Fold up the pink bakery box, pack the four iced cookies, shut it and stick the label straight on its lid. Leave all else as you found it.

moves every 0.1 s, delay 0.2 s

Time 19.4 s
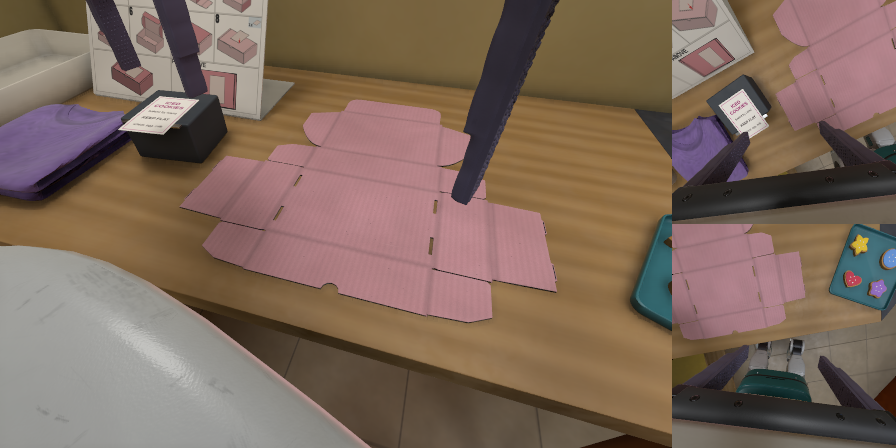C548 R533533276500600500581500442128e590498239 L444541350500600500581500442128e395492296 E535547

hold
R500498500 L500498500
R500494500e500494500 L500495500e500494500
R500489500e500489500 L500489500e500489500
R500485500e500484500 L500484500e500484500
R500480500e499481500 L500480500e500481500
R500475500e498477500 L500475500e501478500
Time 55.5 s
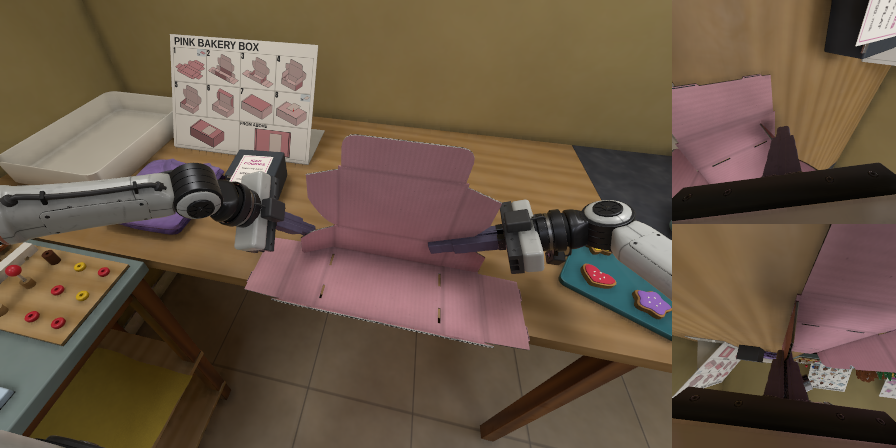C547 R544617345412543521476500403003e606570258 L486621357553575540503451587000e387554293 E513546

L534499482e519517511
L537500492e526526512
L536502506e531529512
L533502514e532525511
L520501511e520514507
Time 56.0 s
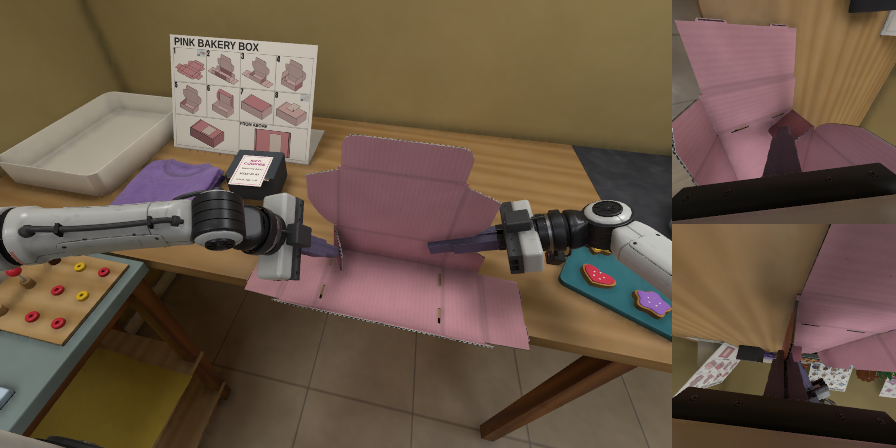C547 R544617345412543521476499403003e606570258 L500620344553575540504451587000e393561296 E513546

L505499503e505506500
L488492490e487505489
L476484479e475498483
L477476476499501500500
L481471479496503501500
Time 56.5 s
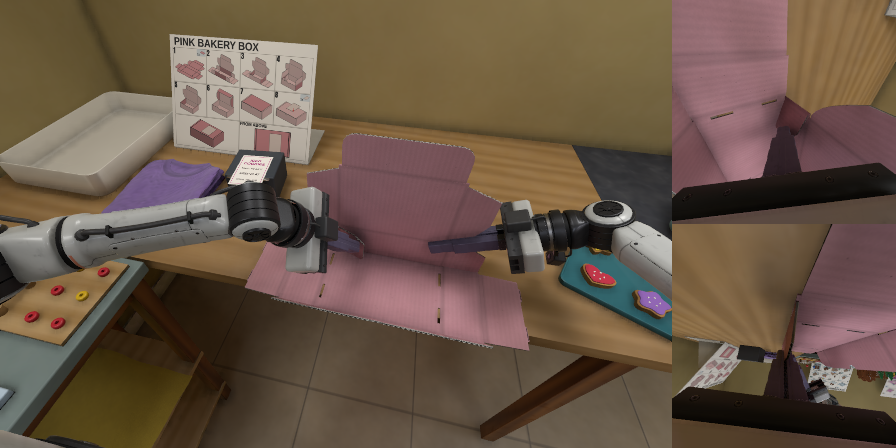C547 R544617345412543522476499403003e606570258 L507619346553575540504451587000e399568297 E513546

L478479481492507503500
L470490482488510504500
L466495482486512504500
L465496482485512503500
L467498480486512503500
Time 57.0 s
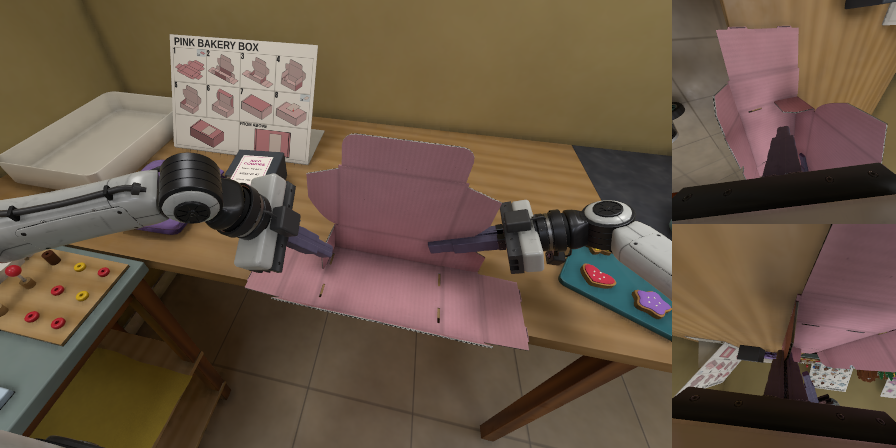C547 R544617346412543522476499403003e606570258 L495609335553579530511458590000e387559291 E513546

L470500476488511503500
L475506467492507502500
L480512461
L487519464
L494526474
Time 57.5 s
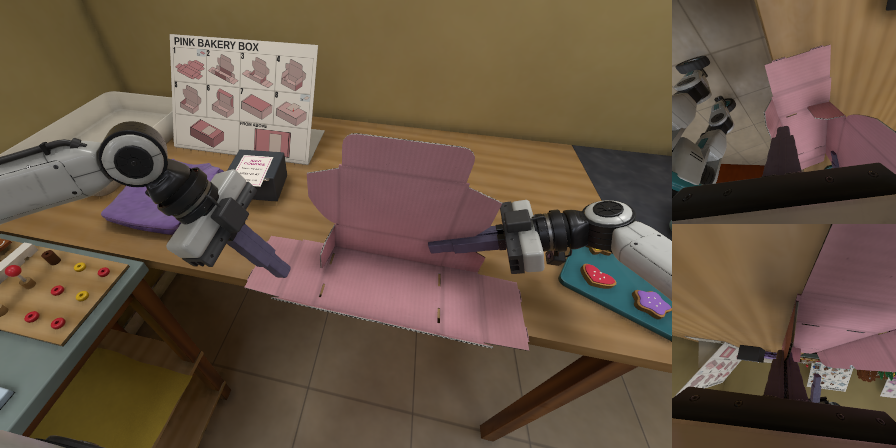C547 R544617345412543522476499403003e606570258 L476608321551586499532482593000e377552283 E513546

L503534490
L510535505
L510516519
L508494528e513505517
L512484530e516502521
